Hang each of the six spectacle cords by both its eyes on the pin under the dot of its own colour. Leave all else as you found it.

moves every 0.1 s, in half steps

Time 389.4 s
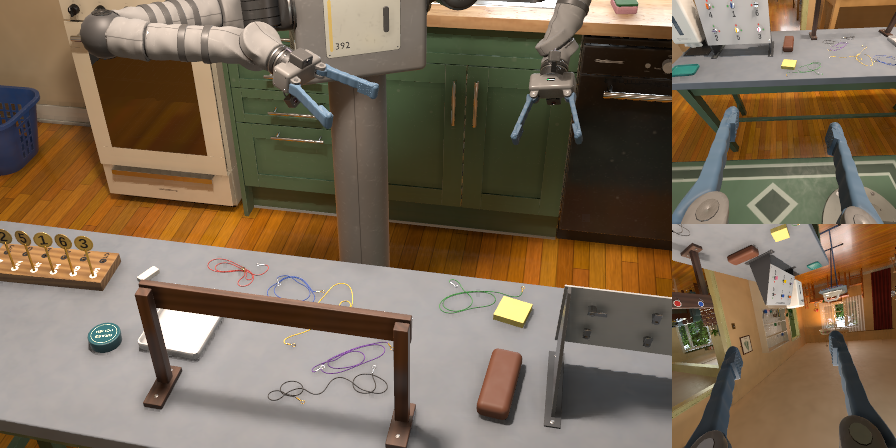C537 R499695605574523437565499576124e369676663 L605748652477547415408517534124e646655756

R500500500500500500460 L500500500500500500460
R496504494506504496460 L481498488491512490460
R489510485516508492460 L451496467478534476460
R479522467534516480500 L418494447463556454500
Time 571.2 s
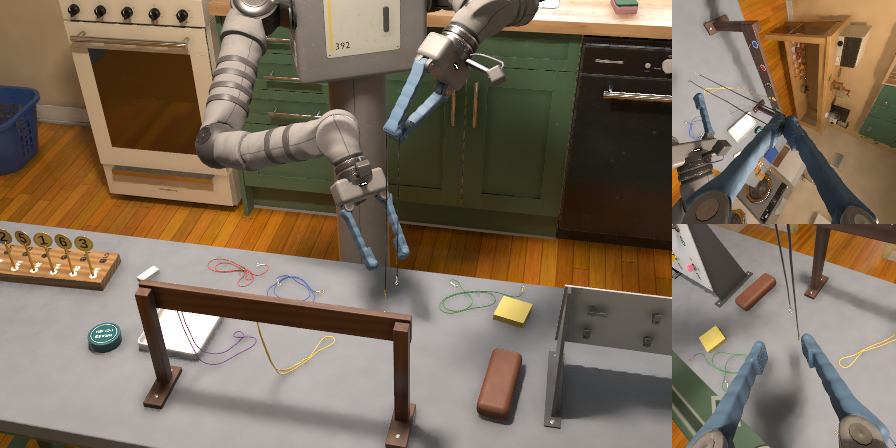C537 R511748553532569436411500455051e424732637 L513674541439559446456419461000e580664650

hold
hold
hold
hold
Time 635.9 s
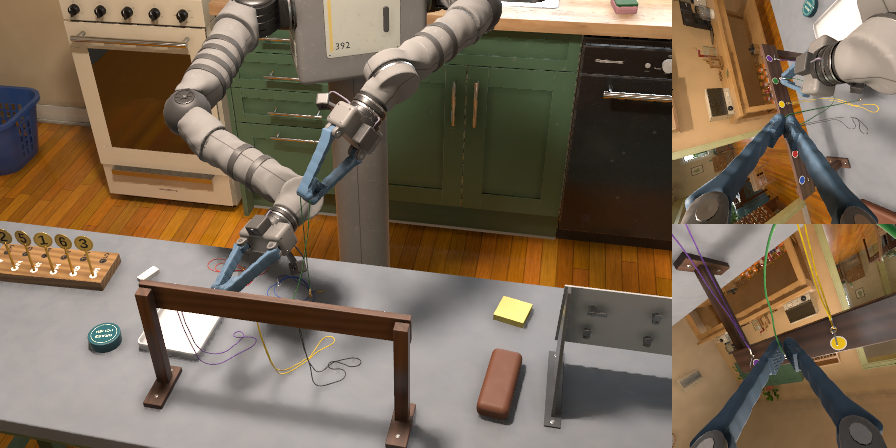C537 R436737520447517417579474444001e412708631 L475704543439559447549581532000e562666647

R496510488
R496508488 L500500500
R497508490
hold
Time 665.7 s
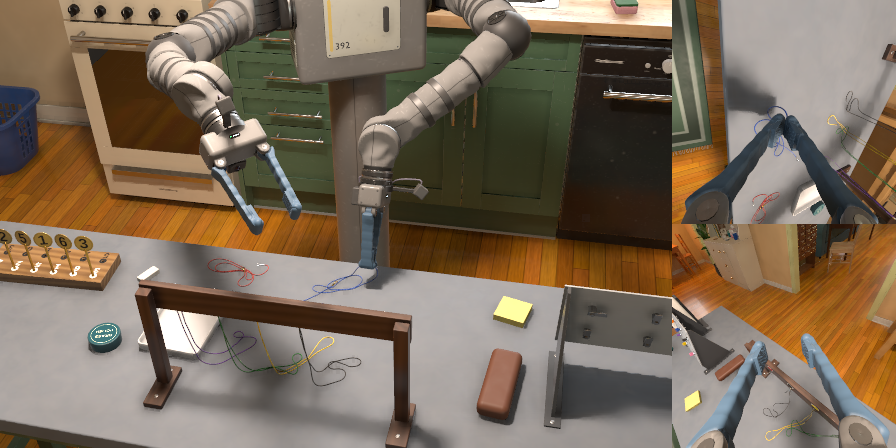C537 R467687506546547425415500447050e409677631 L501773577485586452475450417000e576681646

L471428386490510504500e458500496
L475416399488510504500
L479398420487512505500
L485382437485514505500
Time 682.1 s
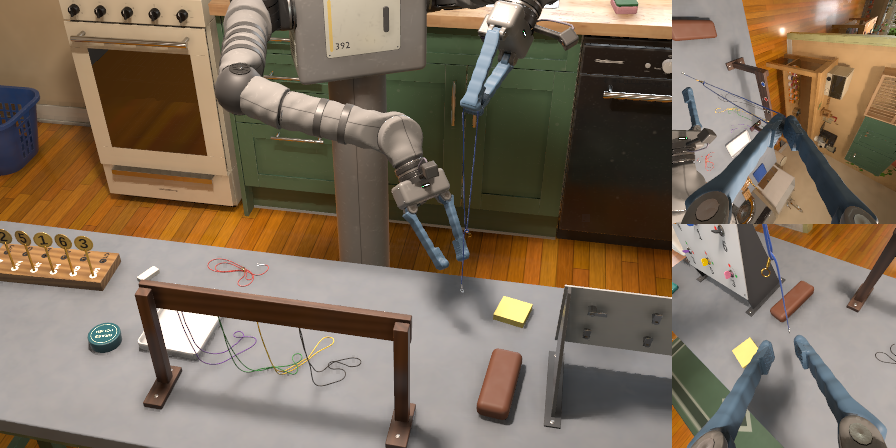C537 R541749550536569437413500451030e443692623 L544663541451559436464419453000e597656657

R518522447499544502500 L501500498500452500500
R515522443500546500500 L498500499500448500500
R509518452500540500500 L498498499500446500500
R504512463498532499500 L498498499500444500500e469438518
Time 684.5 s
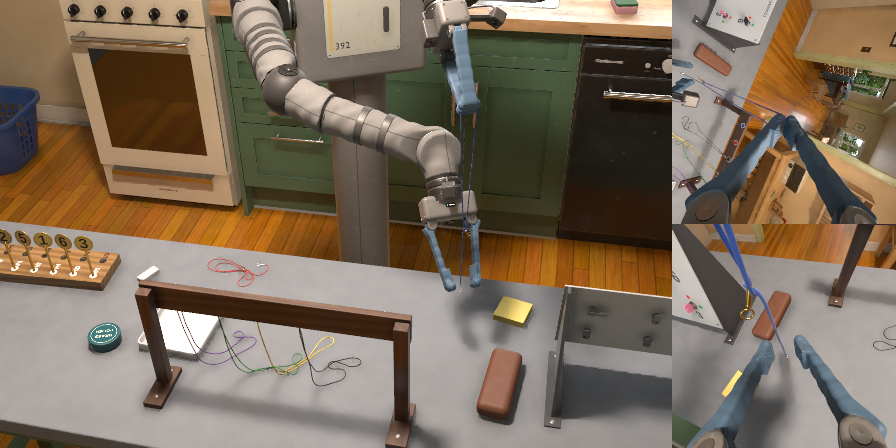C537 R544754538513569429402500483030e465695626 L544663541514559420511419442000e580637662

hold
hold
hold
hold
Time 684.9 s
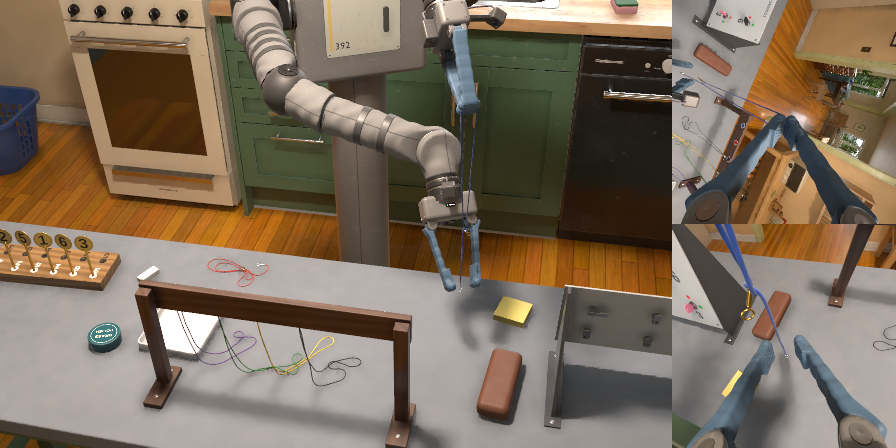C537 R544754538513569429402500483030e465695626 L544663541514559420511419442000e580637662

hold
hold
hold
hold
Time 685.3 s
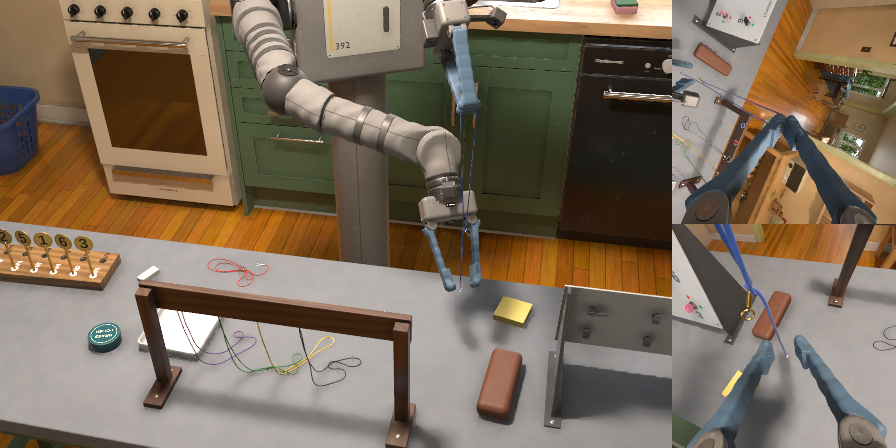C537 R544754538513569429402500483030e465695626 L544663541514559420511419442000e580637662

hold
hold
hold
hold
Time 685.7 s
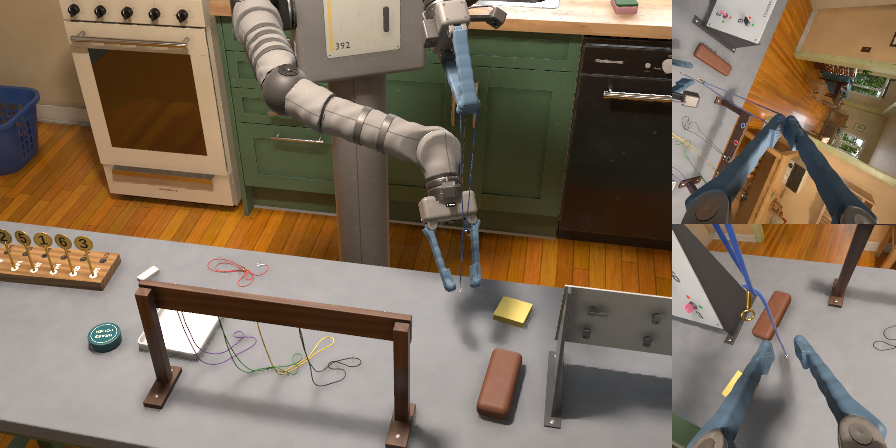C537 R544754538513569429402500483030e465695626 L544663541514559420511419442000e580637662

hold
hold
hold
hold
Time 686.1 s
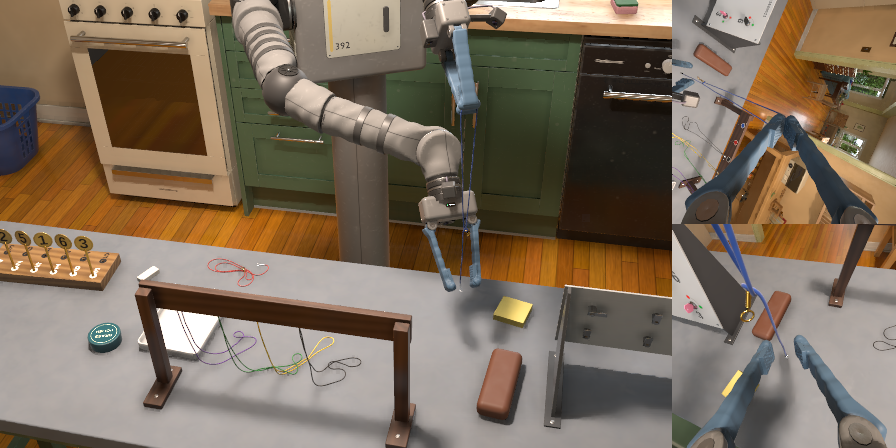C537 R544754538513569429402500483030e465695626 L544663541514559420511419442000e580637662

hold
hold
hold
hold
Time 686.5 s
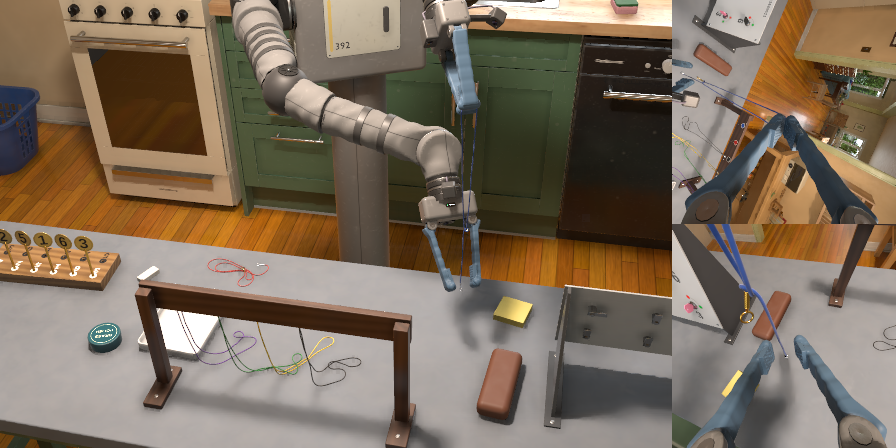C537 R544754538513569429402500483030e465695626 L544663541514559420511419442000e580637662

hold
hold
hold
hold
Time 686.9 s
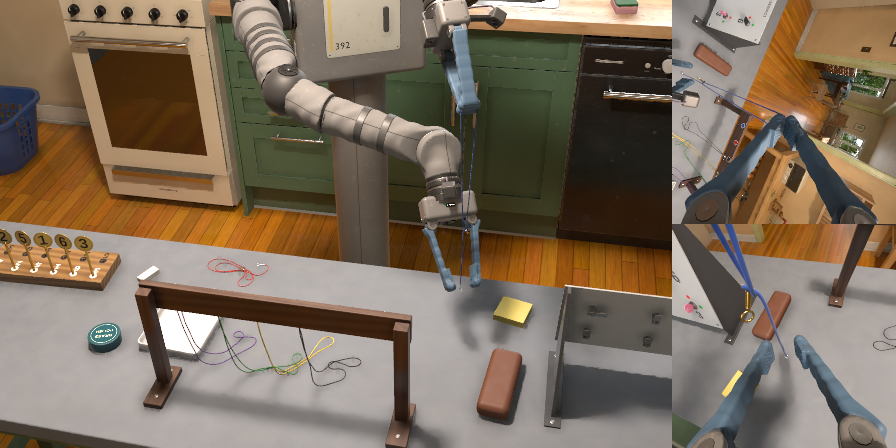C537 R544754538513569429402500483030e465695626 L544663541514559420511419442000e580637662

hold
hold
hold
hold
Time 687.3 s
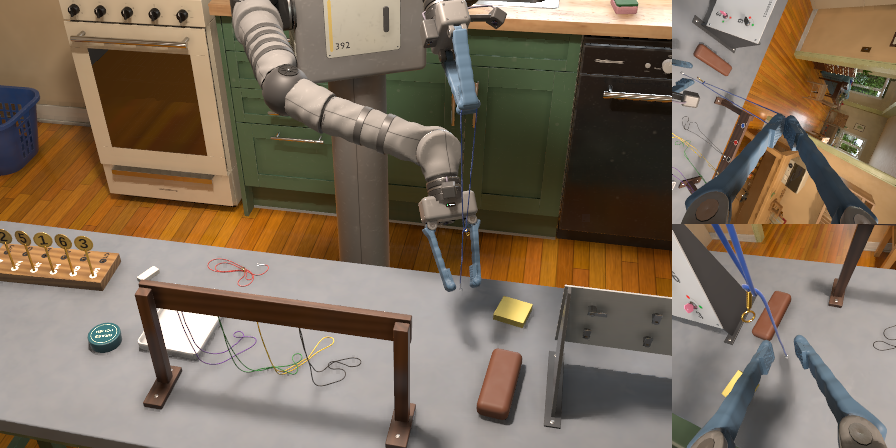C537 R544754538513569429402500483030e465695626 L544663541514559420511419442000e580637662

hold
hold
hold
hold
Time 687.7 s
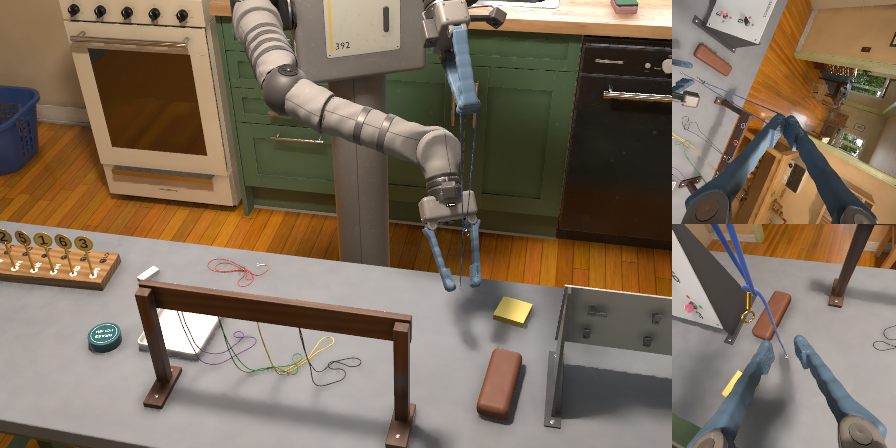C537 R544754538513569429402500483030e465695626 L544663541514559420511419442000e580637662

hold
hold
hold
hold
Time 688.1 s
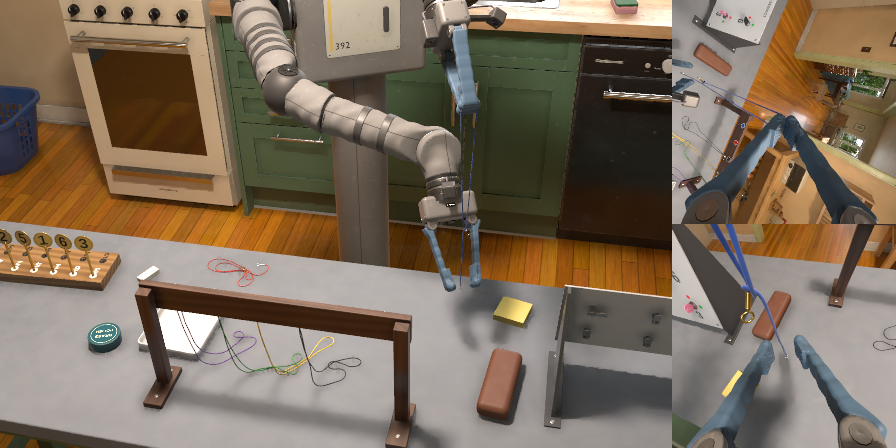C537 R544754538513569429402500483030e465695626 L544663541514559420511419442000e580637662

hold
hold
hold
hold
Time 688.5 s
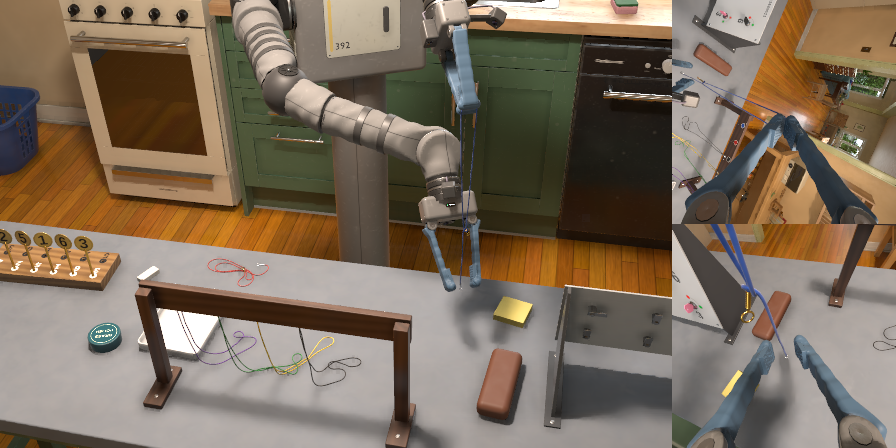C537 R544754538513569429402500483030e465695626 L544663541514559420511419442000e580637662

hold
hold
hold
hold
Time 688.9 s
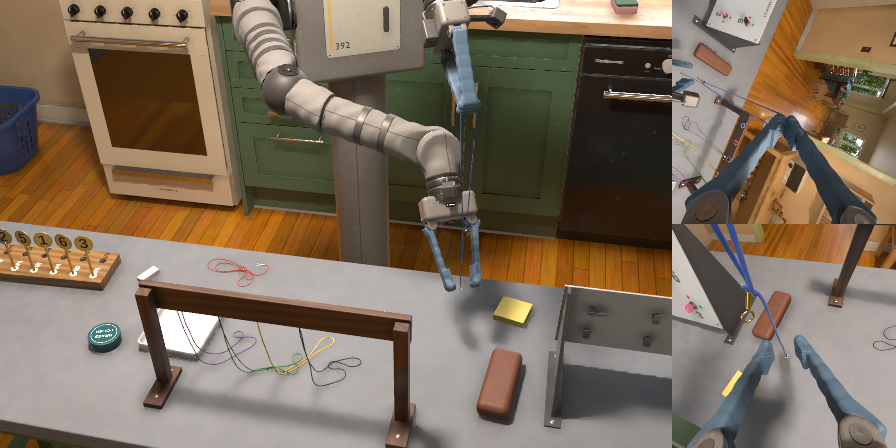C537 R544754538513569429402500483030e465695626 L544663541514559420511419442000e580637662

hold
hold
hold
hold
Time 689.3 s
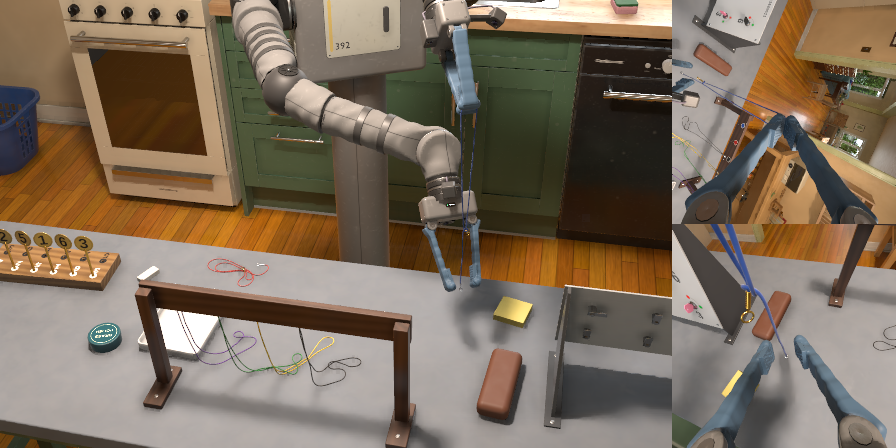C537 R544754538513569429402500483030e465695626 L544663541514559420511419442000e580637662

hold
hold
hold
hold
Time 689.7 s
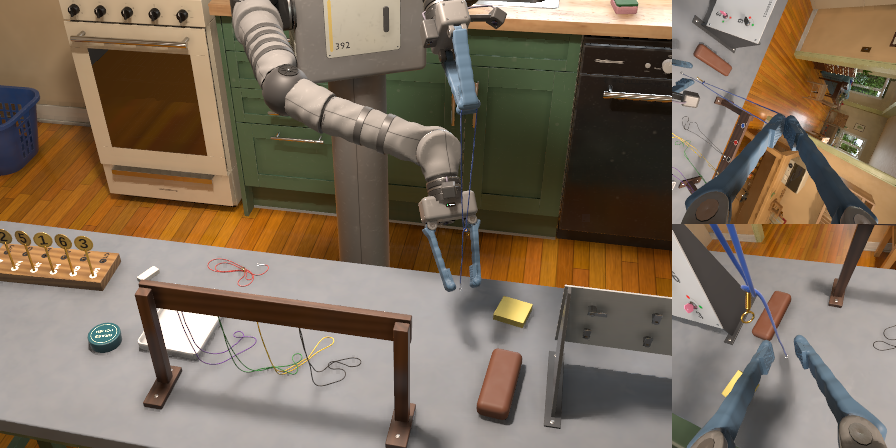C537 R544754538513569429402500483030e465695626 L544663541514559420511419442000e580637662

hold
hold
hold
hold
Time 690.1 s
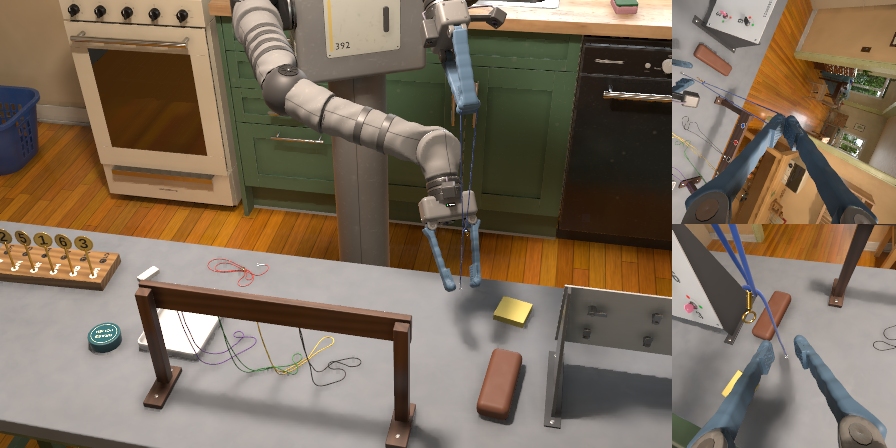C537 R544754538513569429402500483030e465695626 L544663541514559420511419442000e580637662

R499500497500500500486
R499502497
R500504496
R500504496
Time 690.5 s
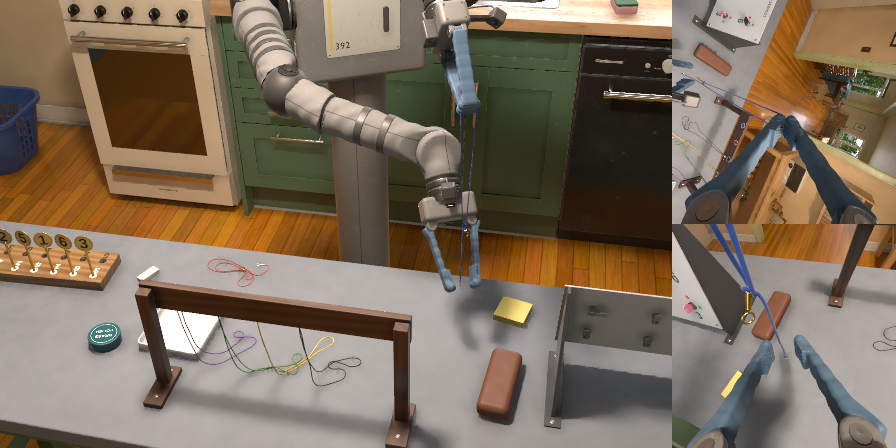C537 R544754538513569429402500482030e465695626 L544663541514559420511419442000e580637662

hold
hold
hold
R500500500500502500484
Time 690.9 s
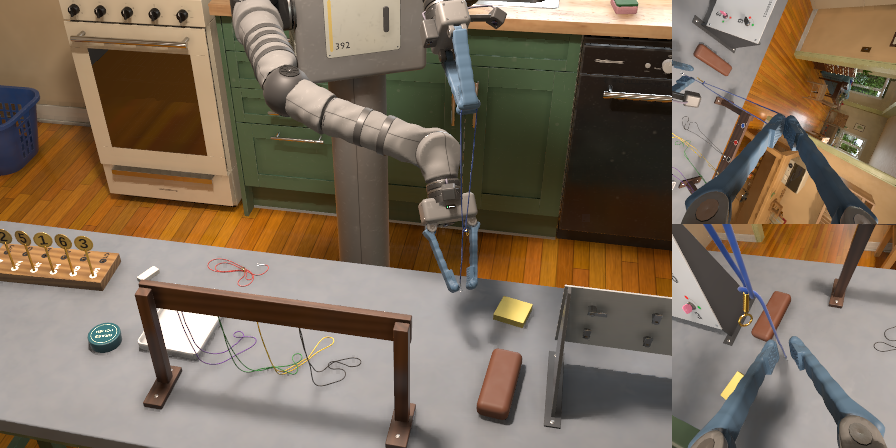C537 R544754537513569429402500482016e466695626 L544663541514559420511419442000e580637662

hold
R500500500
hold
hold
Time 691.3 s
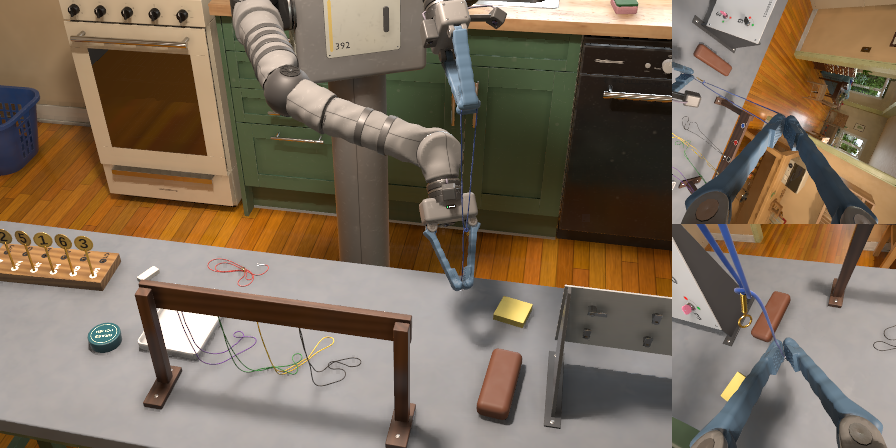C537 R544754537512569429401500483000e466696627 L544663541514559420511419442000e580637662

hold
hold
hold
hold
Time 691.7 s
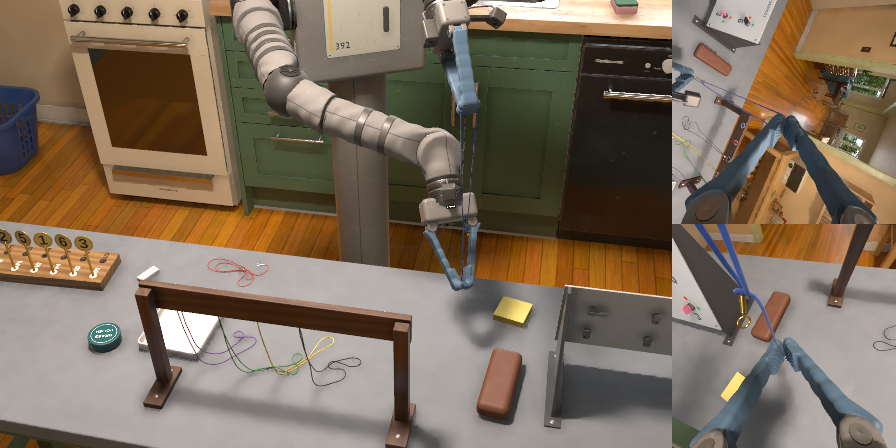C537 R544754537512569429401500483000e466696627 L544663541514559420511419442000e580637662

hold
hold
hold
hold
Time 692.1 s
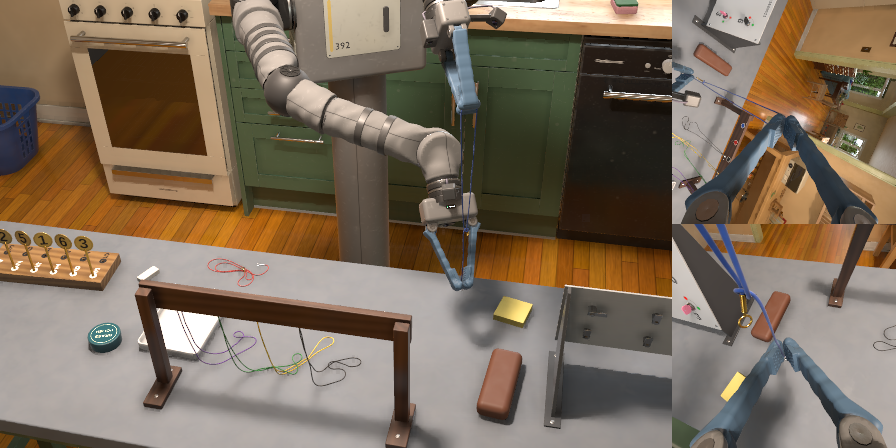C537 R544754537512569429401500483000e466696627 L544663541514559420511419442000e580637662

hold
hold
hold
hold
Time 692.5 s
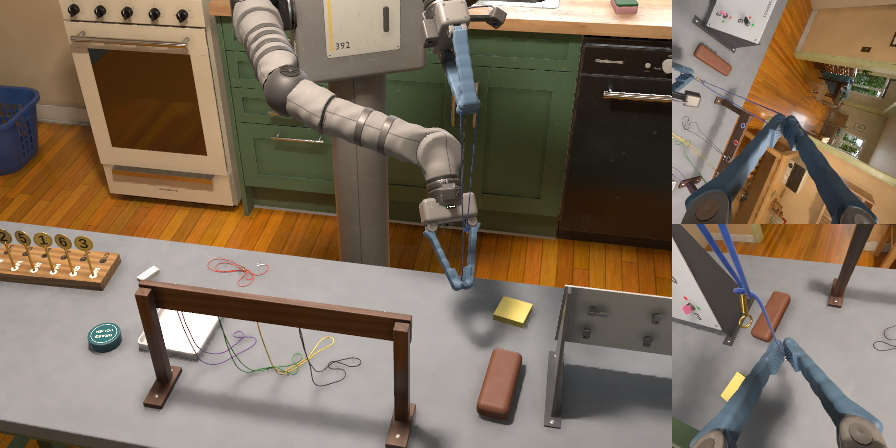C537 R544754537512569429401500483000e466696627 L544663541514559420511419442000e580637662

hold
hold
hold
hold
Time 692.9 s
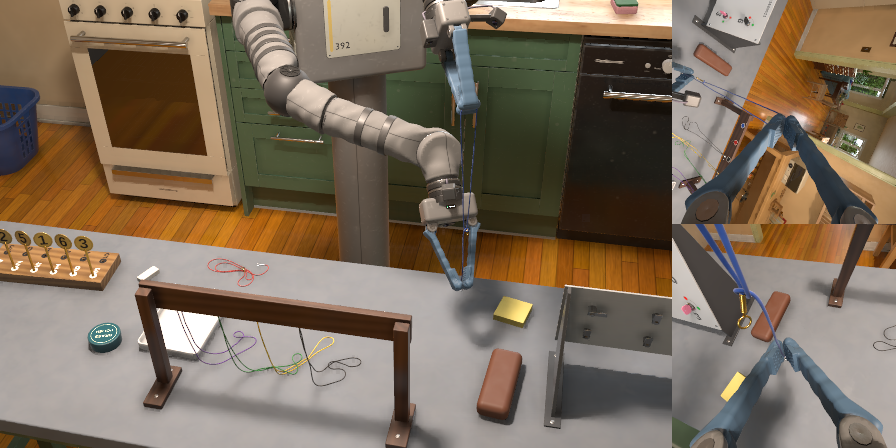C537 R544754537512569429401500483000e466696627 L544663541514559420511419442000e580637662

hold
hold
hold
hold
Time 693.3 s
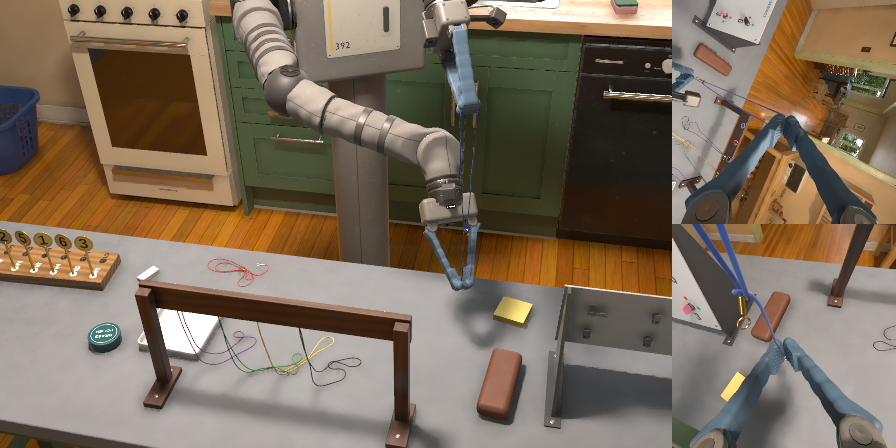C537 R544754537512569429401500483000e466696627 L544663541514559420511419442000e580637662

hold
hold
hold
hold
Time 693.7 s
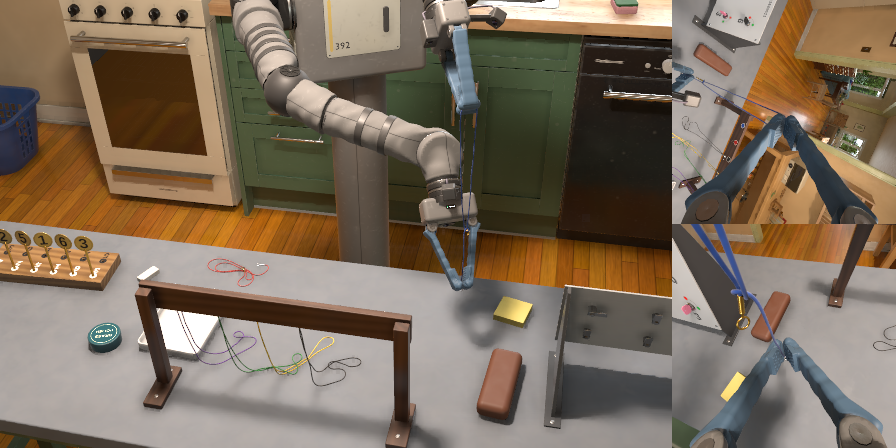C537 R544754537512569429401500483000e466696627 L544663541514559420511419442000e580637662

hold
hold
hold
hold
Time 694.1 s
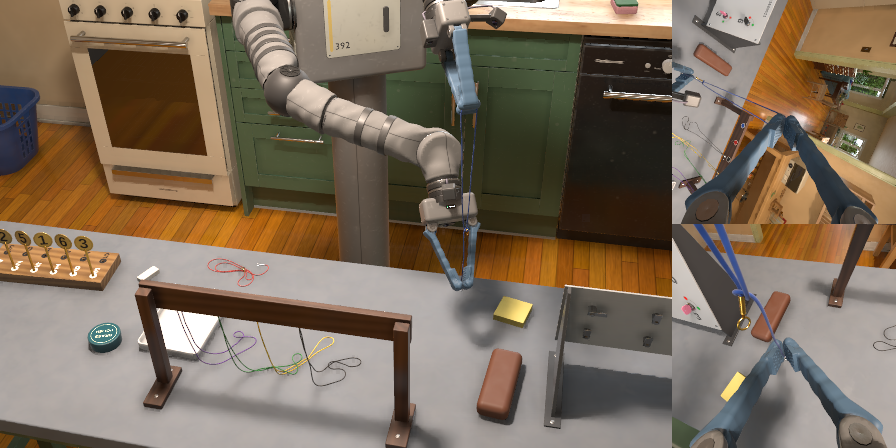C537 R544754537512569429401500483000e466696627 L544663541514559420511419442000e580637662

hold
hold
hold
hold
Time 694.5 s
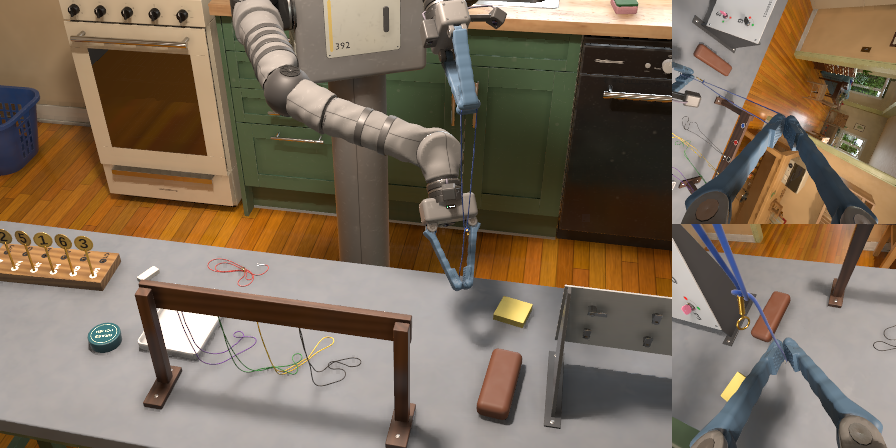C537 R544754537512569429401500483000e466696627 L544663541514559420511419442000e580637662

hold
hold
hold
hold
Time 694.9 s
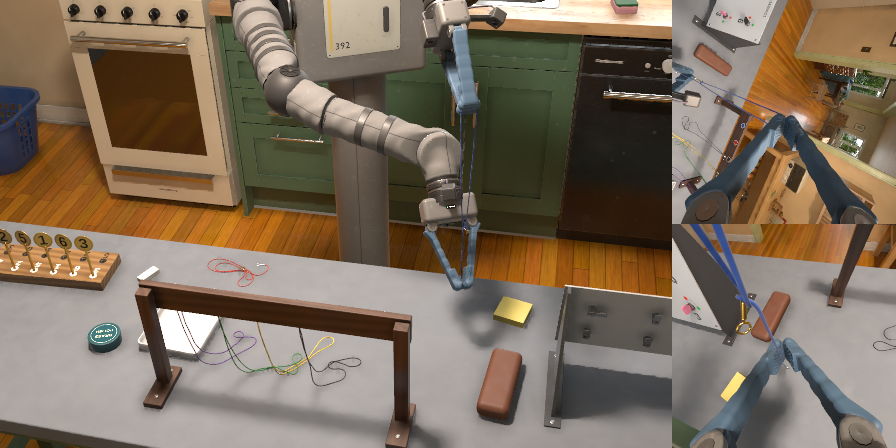C537 R544754537512569429401500483000e466696627 L544663541514559420511419442000e580637662

hold
R500500500500500500530
hold
hold
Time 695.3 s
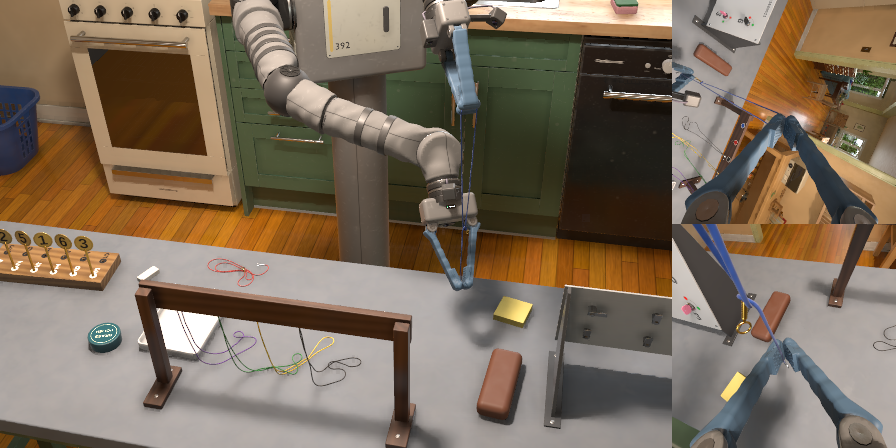C537 R544754537512569429401500483000e466696627 L544663541514559420511419442000e580637662

hold
hold
hold
hold
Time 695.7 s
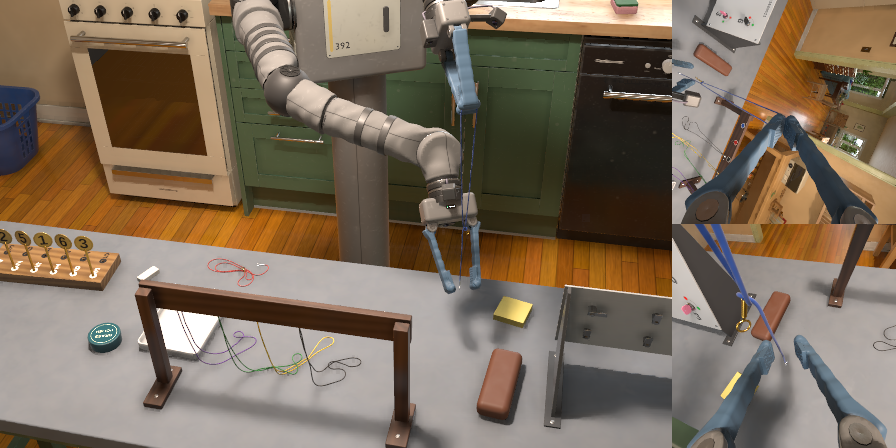C537 R544754537512569429401500483030e466696627 L544663541514559420511419442000e580637662

R500500500500506500500
R497500501500514500500
R498500504500528500500
R498498506500538500500
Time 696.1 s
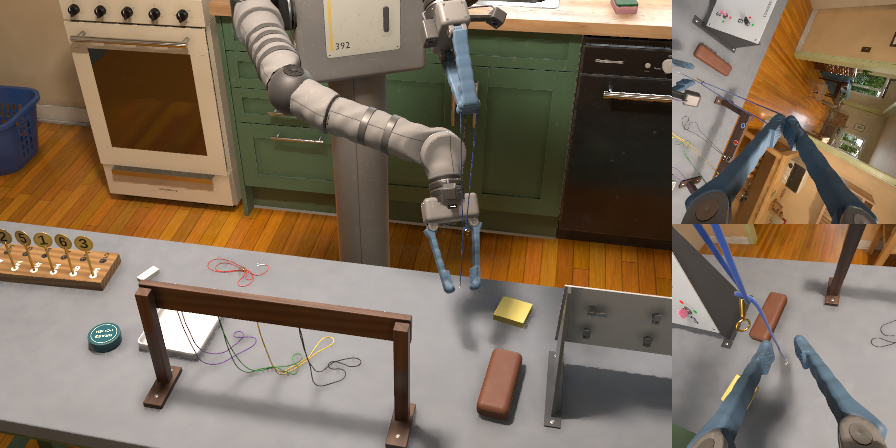C537 R544754537507569428401500490030e469696627 L544663541514559420511419442000e580637662

R498498506500538500500
R498498504499532502500
R497500503499520502500
R499500502
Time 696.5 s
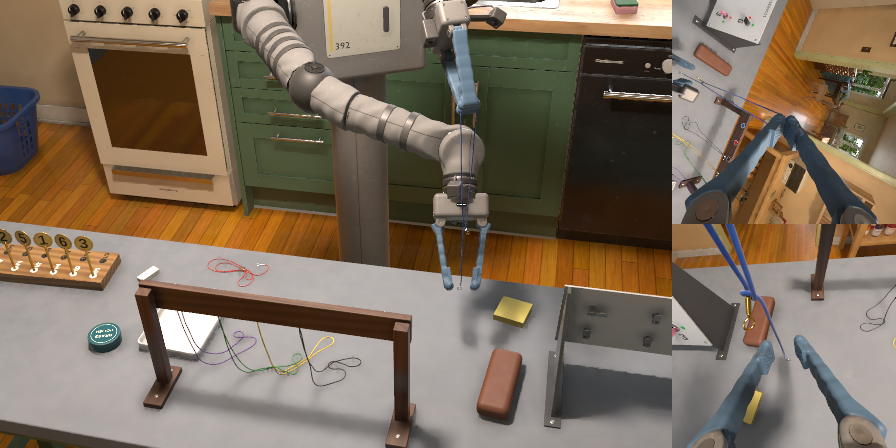C537 R544754538495569428400500507030e479697631 L544663541514559420511419442000e580637662

R499500502500504500500
hold
hold
hold
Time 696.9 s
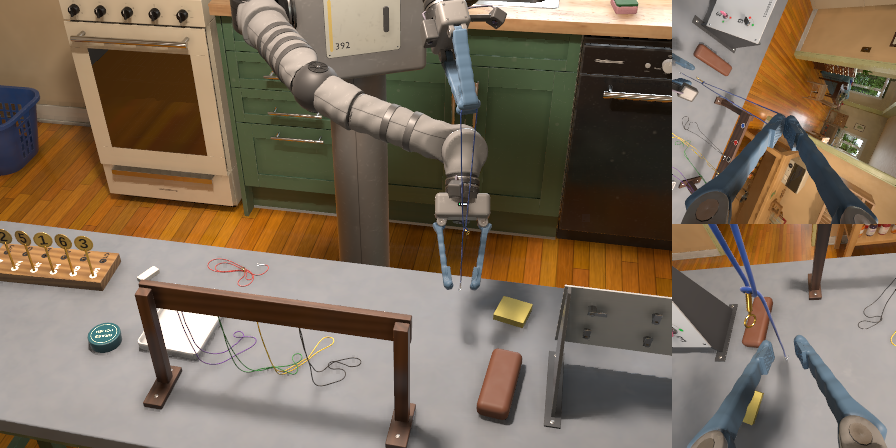C537 R544754538493569428401500510030e480697631 L544663541514559420511419442000e580637662

hold
hold
hold
hold
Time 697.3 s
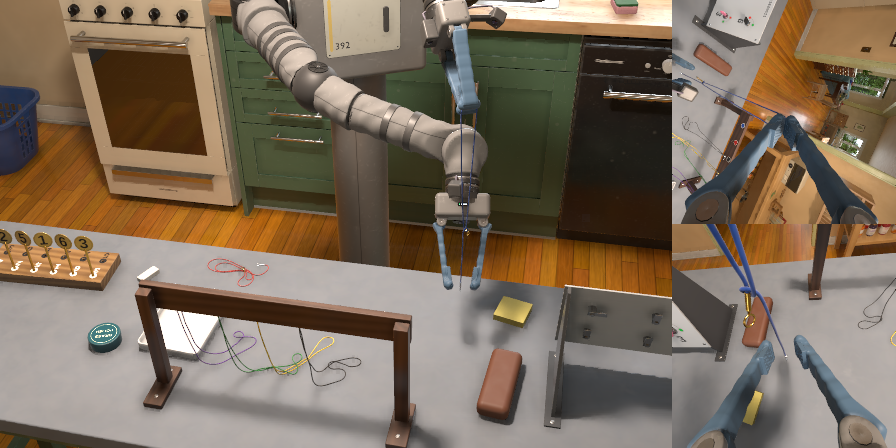C537 R544754538493569428401500510030e480697631 L544663541514559420511419442000e580637662

hold
hold
hold
hold
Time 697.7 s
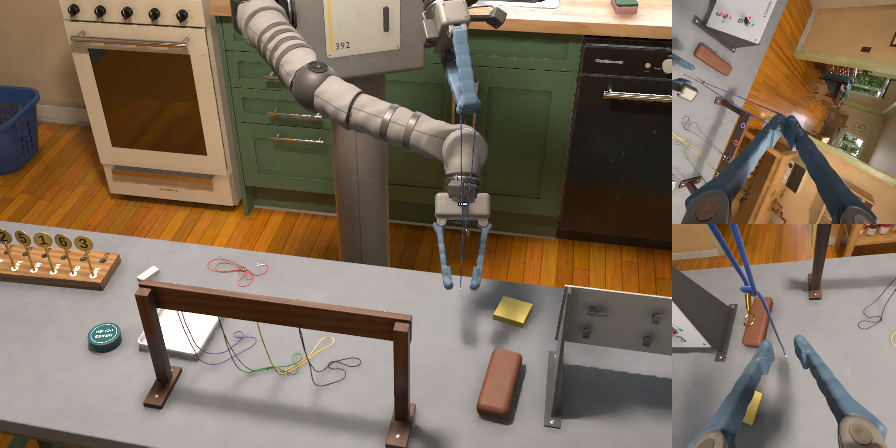C537 R544754538493569428400500510030e480697631 L544663541514559420511419442000e580637662

hold
hold
hold
hold
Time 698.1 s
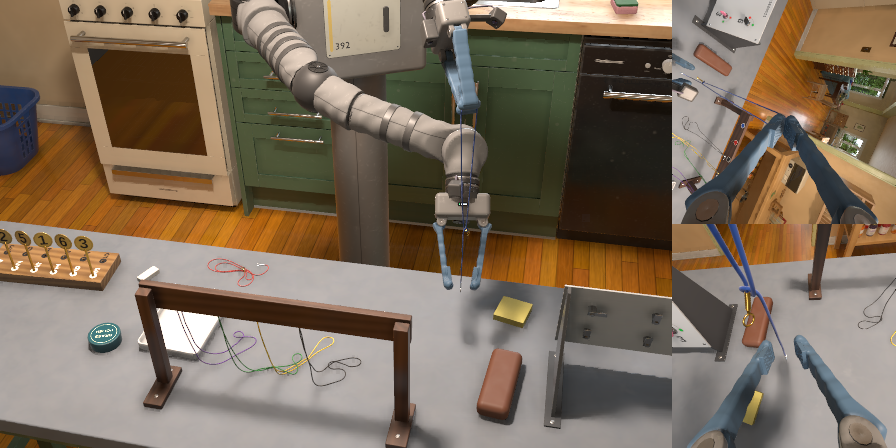C537 R544754538493569428400500510030e480697631 L544663541514559420511419442000e580637662

hold
hold
hold
hold
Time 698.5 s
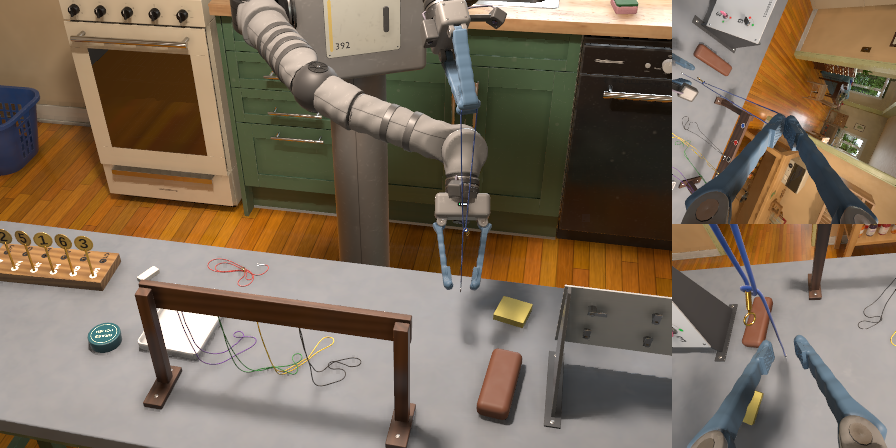C537 R544754538493569428400500510030e480697631 L544663541514559420511419442000e580637662

hold
hold
hold
hold
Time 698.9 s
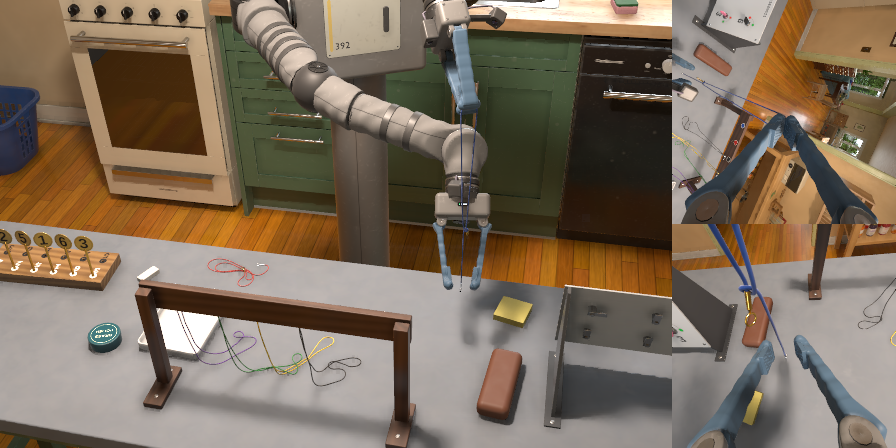C537 R544754538493569428400500510030e480697631 L544663541514559420511419442000e580637662

hold
hold
hold
hold
